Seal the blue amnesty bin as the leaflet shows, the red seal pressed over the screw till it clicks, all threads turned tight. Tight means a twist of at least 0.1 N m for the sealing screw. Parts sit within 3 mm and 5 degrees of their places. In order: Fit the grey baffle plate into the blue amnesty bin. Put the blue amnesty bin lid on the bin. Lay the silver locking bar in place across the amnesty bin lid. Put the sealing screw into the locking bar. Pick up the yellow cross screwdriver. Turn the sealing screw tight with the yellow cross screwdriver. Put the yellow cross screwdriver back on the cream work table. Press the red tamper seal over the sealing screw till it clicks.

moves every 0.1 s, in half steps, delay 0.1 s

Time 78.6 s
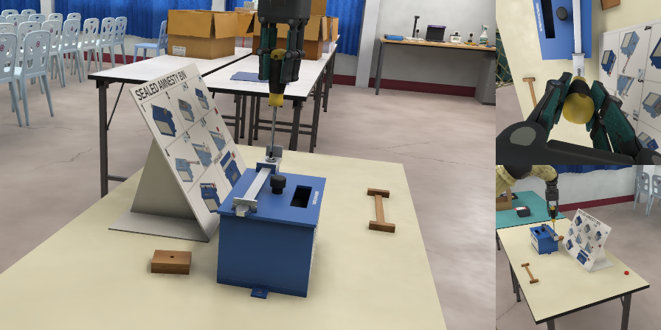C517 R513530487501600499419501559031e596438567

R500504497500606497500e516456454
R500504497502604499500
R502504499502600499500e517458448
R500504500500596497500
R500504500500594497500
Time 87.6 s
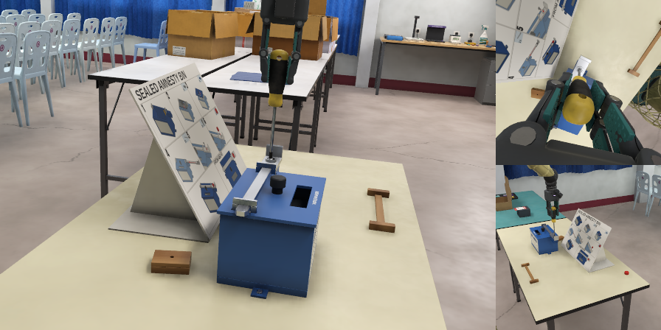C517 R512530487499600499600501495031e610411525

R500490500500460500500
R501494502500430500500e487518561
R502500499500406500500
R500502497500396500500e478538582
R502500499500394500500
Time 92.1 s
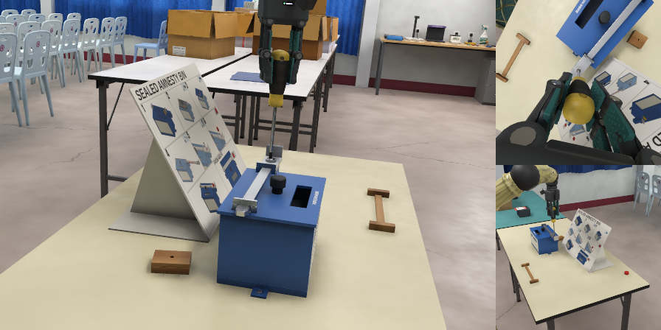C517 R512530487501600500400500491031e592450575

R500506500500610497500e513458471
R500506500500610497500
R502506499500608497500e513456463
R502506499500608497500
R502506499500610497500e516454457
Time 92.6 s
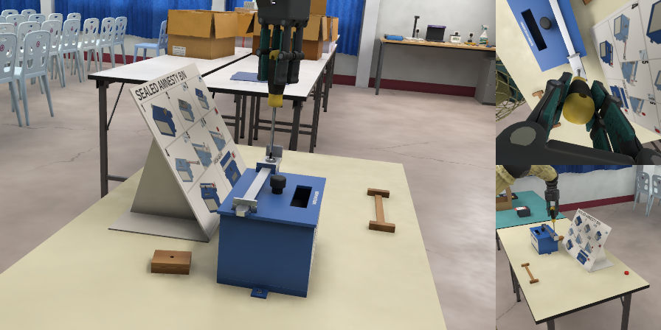C517 R512530487500600499441501581031e596439567

R502506499500612497500
R502506499500610497500e519454447
R502506499500606497500
R502506499500602497500e518456440
R502506499500598497500
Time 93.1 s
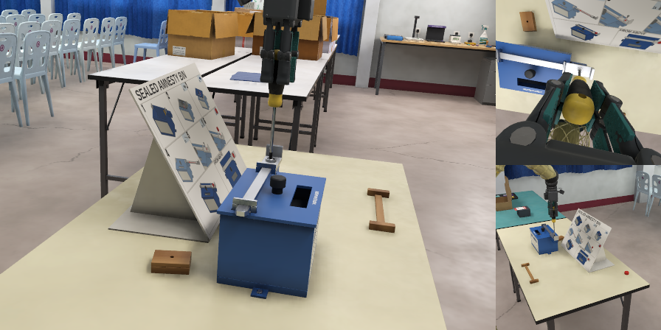C517 R513530487500600498540502592031e602425554

R502506499500594497500e516462434
R500506500502592499500
R500506500502590499500e513468429
R500506500500586497500
R500506500500570497500
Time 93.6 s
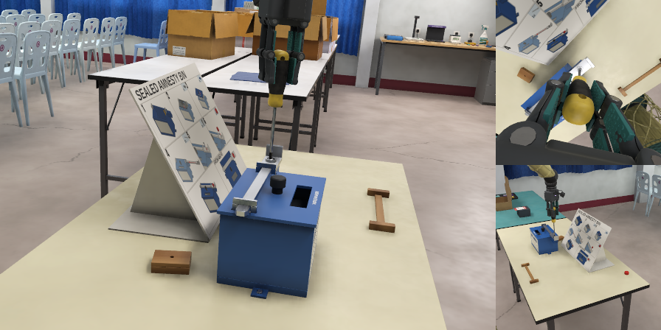C517 R513530487498600498596502528031e607415537

R502506499503552498500e507488451
R502506499503528498500
hold
hold
hold
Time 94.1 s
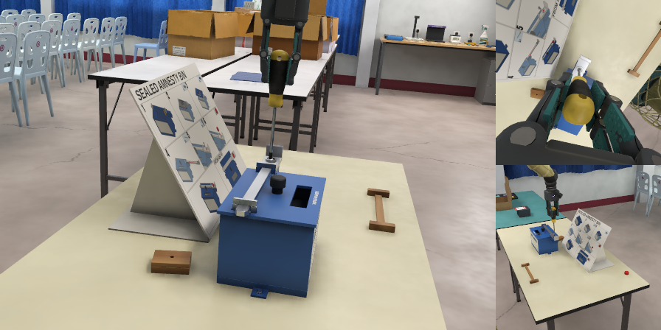C517 R512530487499600499600501495031e609412527

R500502500502502499500
R500496500502500499500
R500494500500482500500
R502492499500458500500
R502494499500430500500
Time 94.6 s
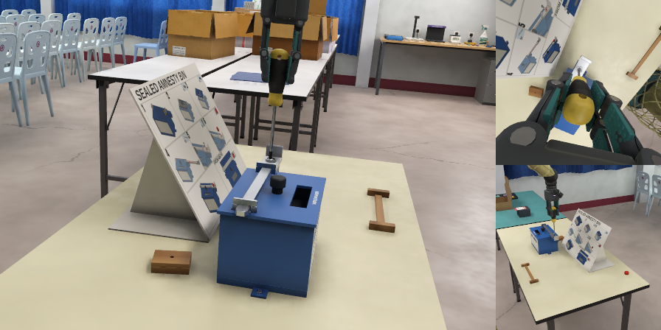C517 R512529487499600499600501505031e609412528

R500498500500406500500e479532574
R500500500500396500500e476542584
R500500500500394500500
R502498499500392500500e475546572
R502498499500392500500
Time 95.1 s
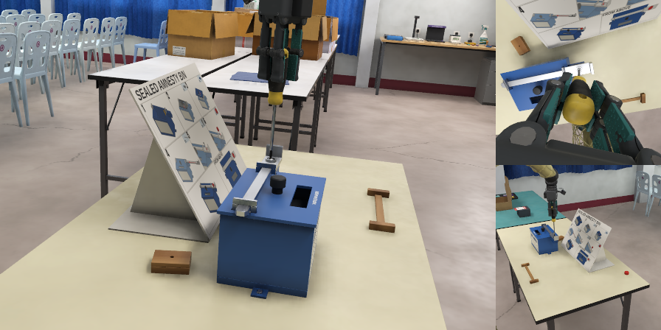C517 R513529487500600499556501583031e605420546

R501500502500392500500e477550561
R501502502500392500500
R502500499501392502500e477550551
R500500497501392502500
R500500500500394500500e479548540
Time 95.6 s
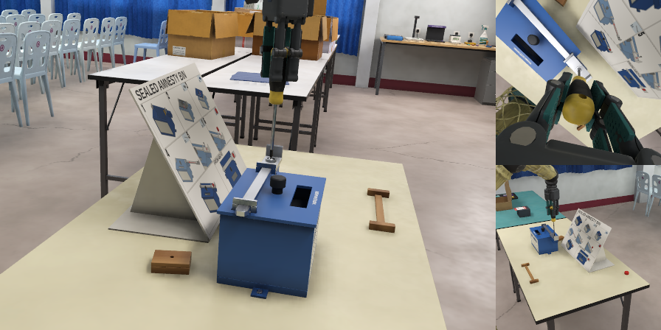C517 R513529487501600500457501590031e598434563

R501500502500394500500
R501500502500392500500e482546533
R500500500500392500500
R497500500500392500500e482546526
R499500498501392502500
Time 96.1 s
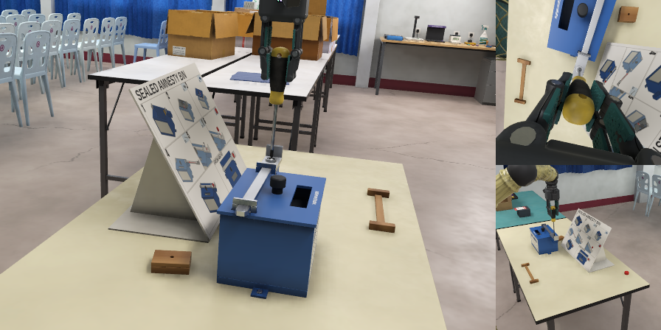C517 R513529487501600500400501510031e594446572

R500500500501392502500e486542522
R500500497500392500500
R499500498500394500500e486540518
R497500500500396500500
R499500498500398500500e488536514
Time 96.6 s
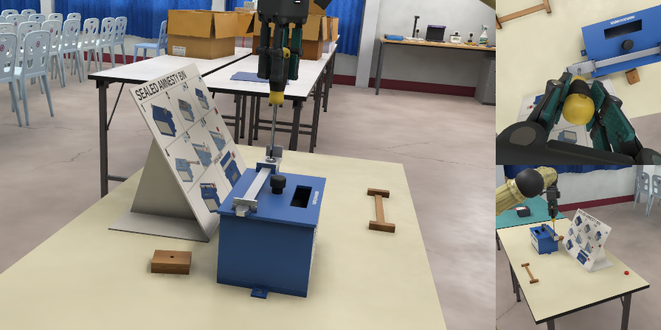C517 R512529487500600501441501420031e590457578

R500500497501400502500
R500500497501418502500e493526510
R500498500500442500500
R500500500500470500500
R500500500500490500500
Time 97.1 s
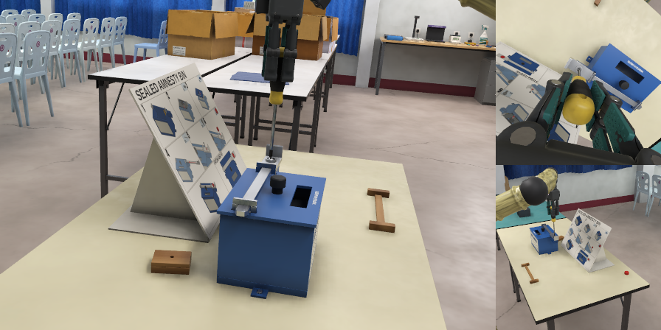C517 R512529487499600501511501401031e587465581

hold
hold
R500502500
R502504499
R502506499500502500500
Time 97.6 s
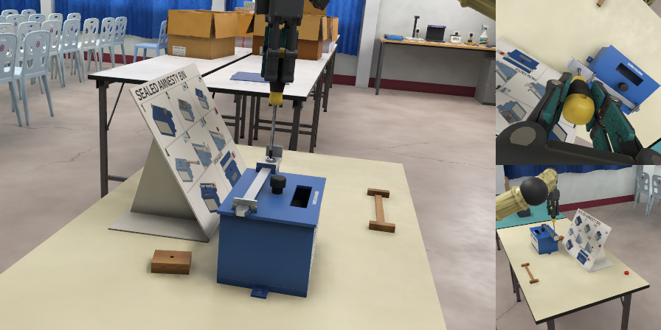C517 R512529487499600501513501401031e587465581

R500508500500508500500
R500508500500524500500
R502508499500546500500e499494496
R502508499500572500500e503486493
R500506500499594498500e506474488
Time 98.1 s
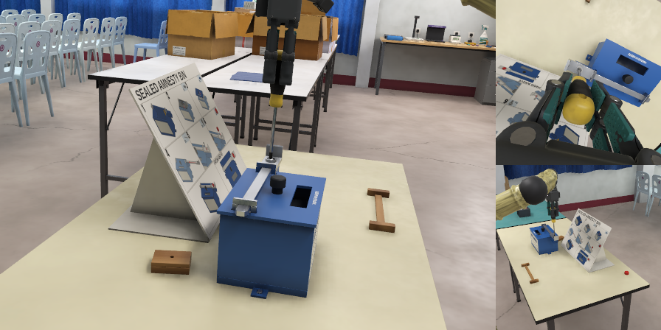C517 R512530487499600501486501401031e587464581

R500506500499602498500
R500506497500604497500e509466481
R500506497502604499500
R502506499502606499500e510466480
R500506500500608500500
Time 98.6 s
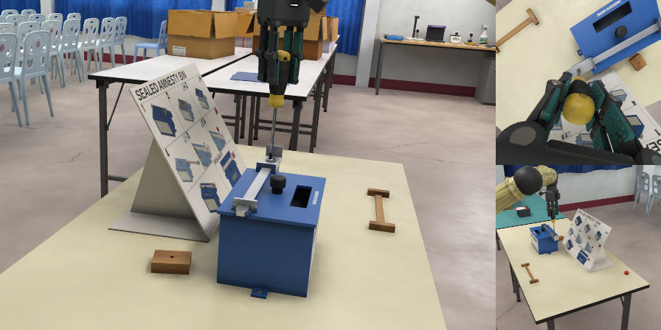C517 R513530487500600501411501455031e590455577

R500506500499610498500e511462477
R500506500500610497500
R502506499500608497500e512458472
R502506499500608497500
R502506499500608497500e514458465
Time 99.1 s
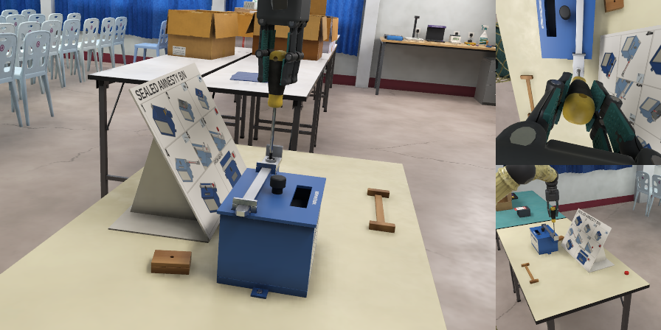C517 R512530487500600499416501554031e594444571

R502506499500610497500
R502506499500612497500e516454457
R502506499500612497500
R502506499500610497500e519452447
R502506499500608497500
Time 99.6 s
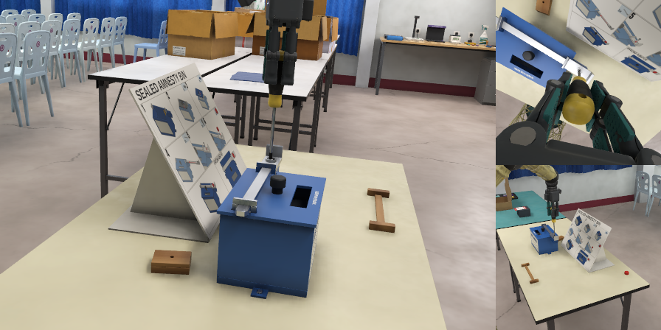C517 R512530487500600498505502600031e599431560

R502506499500604497500e517456438
R500506497500600497500
R500506497502596499500e515462435
R502508499502592499500
R500508500500590497500
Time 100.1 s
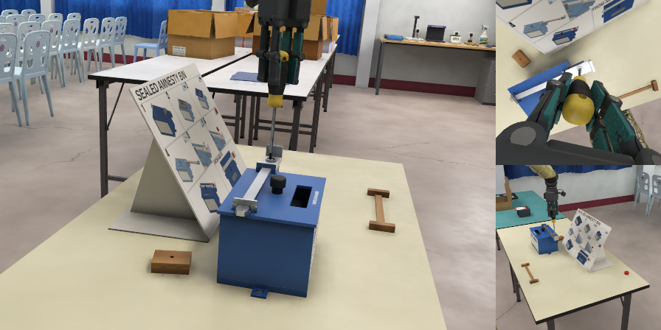C517 R513530487499600498584502554031e605420545

R500508500500584497500e512472432
R500508500502566499500e509482444
R500508500502544499500e505488459
R501506502502522499500e501494477
hold
